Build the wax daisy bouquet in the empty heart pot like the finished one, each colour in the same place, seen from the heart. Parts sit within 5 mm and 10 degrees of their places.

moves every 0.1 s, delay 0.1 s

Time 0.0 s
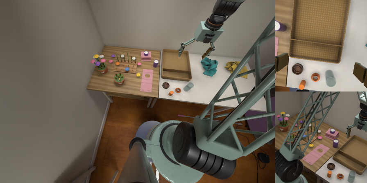C566 R604641390500600500599500486176e580462324 E508565

hold
E490493
E465475
E431452
E403432
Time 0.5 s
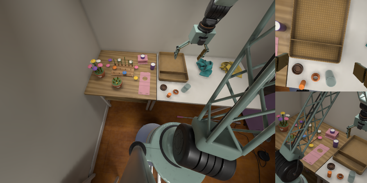C563 R592642397500600500600500493176e573463330 E504562

E389423
E395428
E421445
hold
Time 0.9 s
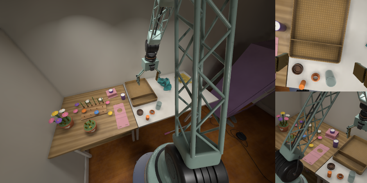C545 R511649419500600500593500537176e523470350 E478544

hold
hold
hold
hold
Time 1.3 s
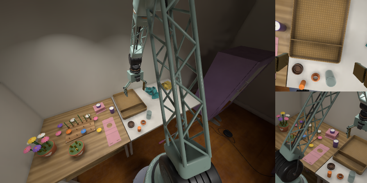C541 R490651419500600500588500547176e509471351 E472540

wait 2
R500493500500506500500
R500487500500512500500
R500484500500515500500
R500485500500516500500
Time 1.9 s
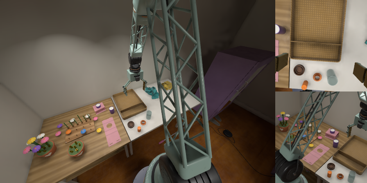C541 R490648419500600500592500539176e510470349 E472540

R500486500500517500500
R500485499500518500500
R500485500499518500500
R500486500499517500500
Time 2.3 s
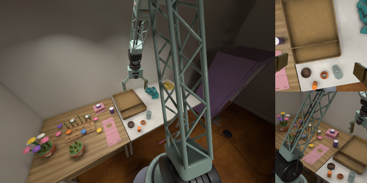C541 R490641419500600501599500514176e511467345 E472540

R500486501500517500500
R500486500500517500500
R500485500500517500500
R500486500499517500500
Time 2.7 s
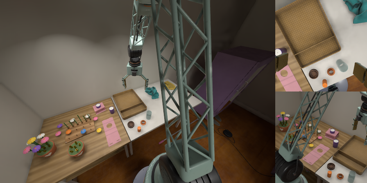C541 R490635419500600501599500487175e512465341 E472540

R500486500499517500500
R500486500500517500500
R500486500500514500500
R500487500500509500500
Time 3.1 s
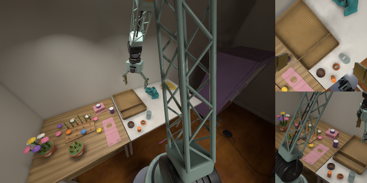C541 R490629419500600500592500462176e513462337 E472540

R500493500500504500500
hold
hold
hold
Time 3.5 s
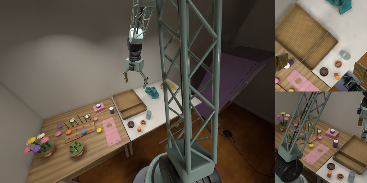C541 R490625419500600501589500454175e514461335 E472540

hold
B499500505
B498500515
B496500527
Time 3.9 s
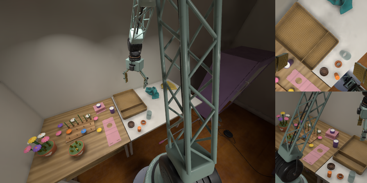C541 R490626419500600500589500454176e514461335 E472540

B494500537
R500500500 B492500547
B490501555
B489501563
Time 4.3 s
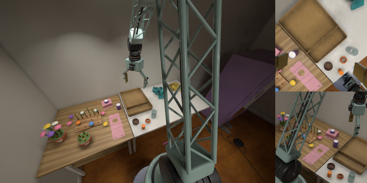C541 R490626419500600500589500454176e515461336 E472540

B488501569
B487503574
B487504578
B486504580
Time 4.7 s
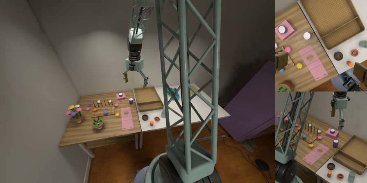C541 R490626419501600500589499454176e516461337 E472540

B486505580
B487506578
B488506576
B490507572
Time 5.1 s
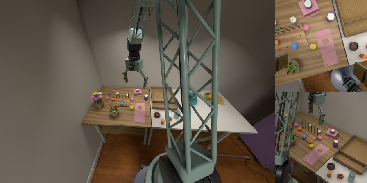C541 R490626419501600500589499454176e516461337 E472540

B491507566
B492506559
B493505551
B495505542
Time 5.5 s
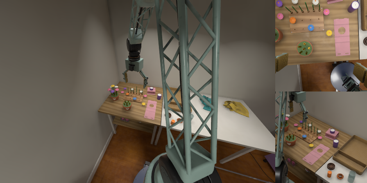C541 R490625419501600501589499454176e515461336 E472540

B497504532
B497502521
B499501510
hold
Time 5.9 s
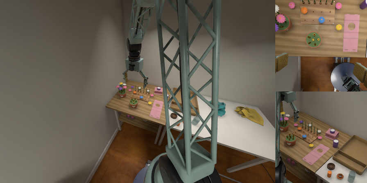C541 R490626419501600501589499454176e514461335 E472540

hold
hold
hold
hold
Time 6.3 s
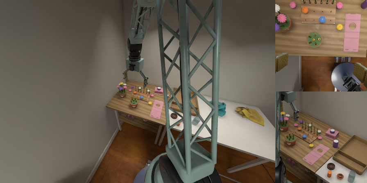C541 R490625419500600500589500454176e514461335 E472540

hold
hold
hold
R496500511
R492500523
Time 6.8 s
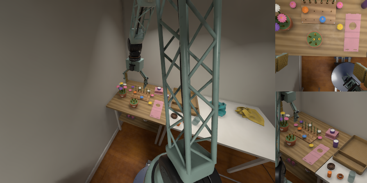C541 R490626419500600500589500454176e514461335 E472540

R490501532
R490500532
R492500526
R494501517
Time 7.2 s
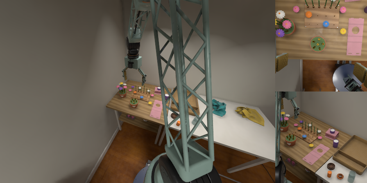C541 R486625430500600499589500454175e511466343 E472540

R497500507
hold
R500500500
hold
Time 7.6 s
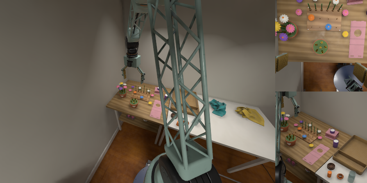C541 R484625435500600500589500454176e510468346 E472540

hold
R500503500e500504500
R500510500e500511500
R500518500e500518501
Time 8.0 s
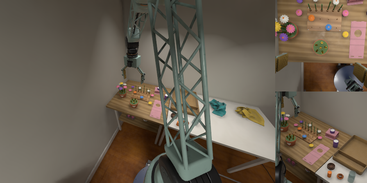C541 R484626435500600500589500454175e510468346 E472540

R500524500e500522502
R500527500e499523503
R500524500e500522502
R500520500e500521500
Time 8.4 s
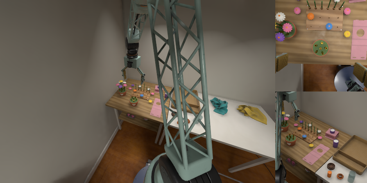C541 R484627435500600500589500454175e510469347 E472540

R500520500e500521500
R500521500e500521500
R500520500e500521500
R500519500e500521500
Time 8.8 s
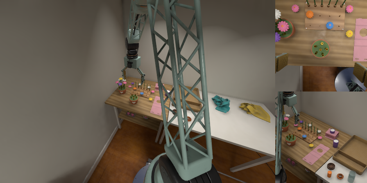C541 R484628435500600500589500454176e510469347 E472540

R500520500e500521500
R500519500e500521500
R500515500e501519498
R500507500e501512498
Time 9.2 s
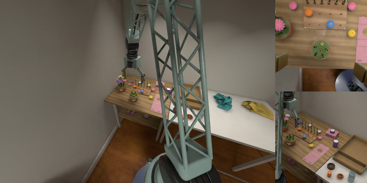C541 R484627435500600500589500454176e510468347 E472540

hold
hold
hold
R500502500
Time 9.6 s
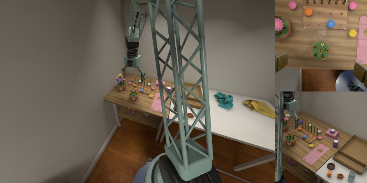C541 R484625435500600500589500454175e511468346 E472540

R500501500500500500460
R505498505500501500460
R512495512500503500460
R522498522500507500460
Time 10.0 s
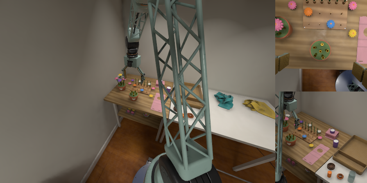C541 R485625436500600500588500453164e511468346 E472540

R530505530500512500460
R534511534500514500460
R535514535500515500460
R534515535501515499460
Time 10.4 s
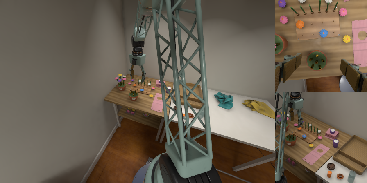C541 R497626447500600499580500440107e516472354 E472540

R534517535502515499460
R534518533502515499460
R534519533502515499460
R533520534502515499472
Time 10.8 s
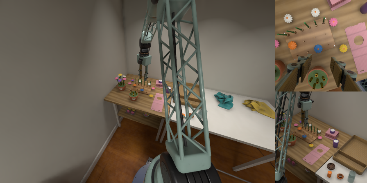C541 R511633462499600499565500424049e523481367 E472540

R533521533502515499500
R533523533502515499500
R532524532502514499500
R528527529502512499500
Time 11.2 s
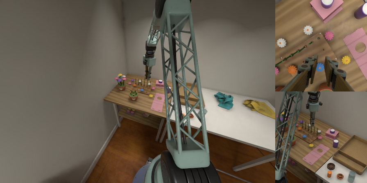C541 R526642476499600499546499411021e530492379 E472540

R523529524502510499500
R514530515502506499500
R505528506
R500522500
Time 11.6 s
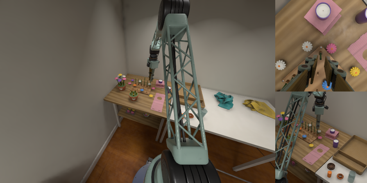C541 R536654486499600499532499405021e536504389 E472540

R499517499
R499509500
hold
hold
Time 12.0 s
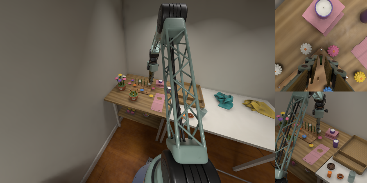C541 R536662487500600500532500405021e536507392 E472540

hold
R500500500501500500478
hold
R500500500500500500500
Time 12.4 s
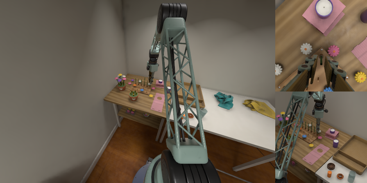C541 R536662486500600501532501405021e535506391 E472540

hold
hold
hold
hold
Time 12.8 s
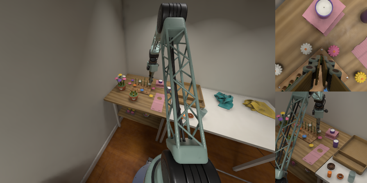C541 R536662487500600501532501405004e535506391 E472540

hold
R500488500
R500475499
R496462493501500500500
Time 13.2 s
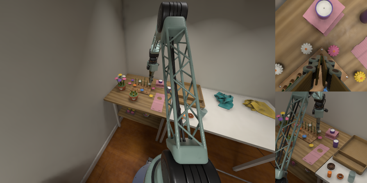C541 R536658486500600501532501405005e535506391 E472540

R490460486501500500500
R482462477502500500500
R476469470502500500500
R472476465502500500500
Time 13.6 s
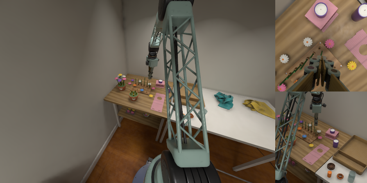C541 R530642479500600505532505405000e533493380 E472540

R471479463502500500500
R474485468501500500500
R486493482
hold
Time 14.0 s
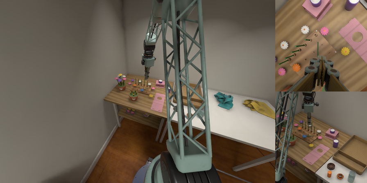C541 R519634465501599510532509406000e527479365 E472540

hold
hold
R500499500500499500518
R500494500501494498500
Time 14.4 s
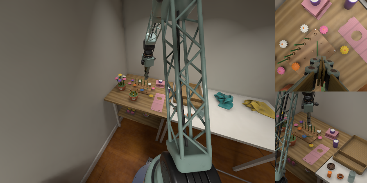C541 R519634465500600508532508406000e527479364 E472540

R500490500501488496500
R499492502500484495500
R499497504500483495500
R499502505500483495500
